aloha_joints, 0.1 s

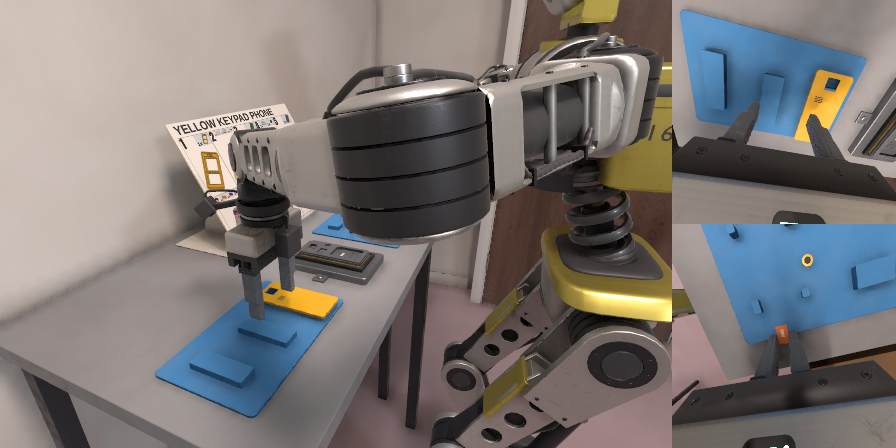R joints 75 79 -97 124 -97 64 -38, 330 -275 11, 3 21 -98, 99 -12 0, 14. L joints 86 64 -96 108 -95 81 39, 415 299 52, 0 0 -100, -9 -100 0, 66. Torso joints 393. Base. Camera 157 700 362, 33 -86 -39, -93 -35 -2
[1.494, 1.124, -1.682, 1.881, -1.656, 1.405, 0.679, 0.60, 1.303, 1.373, -1.687, 2.164, -1.695, 1.114, -0.666, 0.13, 0.393, 0.000, 0.000, 0.000]

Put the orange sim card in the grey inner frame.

[1.494, 1.125, -1.682, 1.882, -1.657, 1.405, 0.679, 0.60, 1.334, 1.386, -1.657, 2.189, -1.660, 1.162, -0.659, 0.11, 0.393, 0.000, 0.000, 0.000]
